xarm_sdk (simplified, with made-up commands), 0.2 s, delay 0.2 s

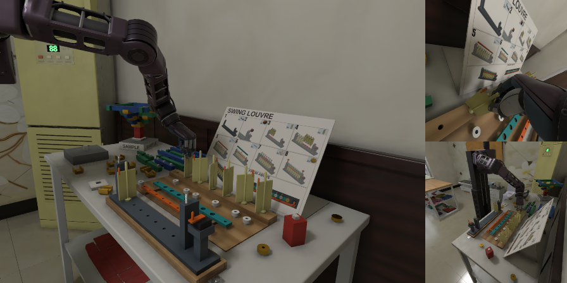R 554 -214 890, 0 0 -100, 49 -87 0, 0, tips 13 34 105, 20 48 105, 5 45 106, -8 34 54, -18 33 49. Base. Camera 34 -905 1143, 66 71 -23, 74 -68 2
arm.set_servo_cartesian([554.0, -214.0, 889.9, -179.9, 0.1, 29.1])
arm.set_gripper_position(0)
arm.move_thumb(12.6, 33.7, 104.5)
arm.move_index(20.0, 47.5, 105.0)
arm.move_middle(4.8, 44.7, 105.8)
arm.move_ring(-8.0, 34.0, 54.0)
arm.move_little(-17.7, 32.7, 48.6)
base.move(0.0, 0.0, 0.0)

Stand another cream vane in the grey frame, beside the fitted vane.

arm.set_servo_cartesian([553.1, -214.0, 913.3, -179.8, 0.0, 29.1])
arm.set_gripper_position(2)
arm.move_thumb(14.3, 49.0, 98.9)
arm.move_index(19.1, 41.9, 103.2)
arm.move_middle(4.2, 36.4, 101.7)
arm.move_ring(-7.9, 34.0, 51.2)
arm.move_little(-17.0, 32.7, 45.8)
base.move(0.0, 0.1, 0.0)
